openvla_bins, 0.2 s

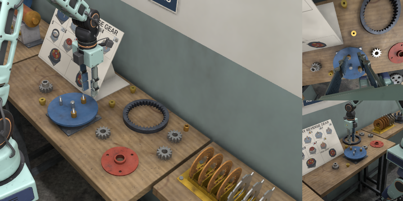R -223 -46 1304, -7 77 64, 74 47 -49, 38. Base. Camera 934, 7 -77 -64

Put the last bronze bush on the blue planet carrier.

164 133 122 129 132 128 70 128 128 128
